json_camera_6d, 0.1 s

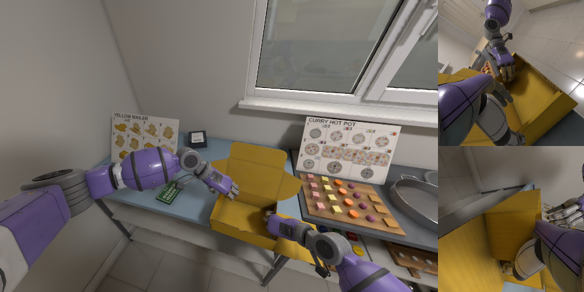R 215 298 585, 13 16 98, -98 -11 15, 1, tips 16 36 124, 22 53 126, 5 51 125, -12 49 122. L 13 192 580, 10 60 79, -93 -22 29, 60, tips 15 -9 124, 21 -85 125, 4 -85 125, -12 -85 122. Base. Camera 1394, 0 -80 -60
{"right": {"position": [0.215, 0.298, 0.585], "rotation": [-0.135, 0.981, -0.140, -0.982, -0.114, 0.148], "gripper": 0.001, "thumb": [0.016, 0.036, 0.124], "index": [0.022, 0.053, 0.126], "middle": [0.005, 0.051, 0.125], "ring": [-0.012, 0.049, 0.122]}, "left": {"position": [0.013, 0.192, 0.580], "rotation": [-0.349, 0.767, -0.539, -0.931, -0.219, 0.290], "gripper": 0.060, "thumb": [0.015, -0.009, 0.124], "index": [0.021, -0.085, 0.125], "middle": [0.004, -0.085, 0.125], "ring": [-0.012, -0.085, 0.122]}, "base": [0.000, 0.000, 0.000]}

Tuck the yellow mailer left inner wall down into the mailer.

{"right": {"position": [0.215, 0.299, 0.586], "rotation": [-0.134, 0.982, -0.135, -0.982, -0.114, 0.149], "gripper": 0.004, "thumb": [0.016, 0.034, 0.124], "index": [0.022, 0.054, 0.126], "middle": [0.005, 0.054, 0.125], "ring": [-0.012, 0.052, 0.122]}, "left": {"position": [0.013, 0.192, 0.580], "rotation": [-0.349, 0.767, -0.539, -0.931, -0.219, 0.291], "gripper": 0.062, "thumb": [0.015, -0.008, 0.124], "index": [0.021, -0.086, 0.125], "middle": [0.004, -0.086, 0.125], "ring": [-0.012, -0.086, 0.122]}, "base": [0.000, 0.000, 0.000]}
